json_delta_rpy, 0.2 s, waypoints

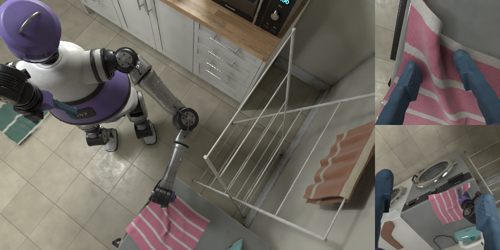R 302 56 1396, 0 0 -100, 0 100 0, 100. L 580 309 867, 0 0 -100, 18 98 0, 41. Camera 609 413 2104, -28 4 -96, 17 99 -1

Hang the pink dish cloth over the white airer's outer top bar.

{"right": {"position": {"x": 0.7, "y": 0.5, "z": -0.2}}, "left": {"position": {"x": -1.3, "y": -1.8, "z": -4.0}, "rotation": {"roll": 0.0, "pitch": -0.1, "yaw": 0.0}, "grip": 0.31}}
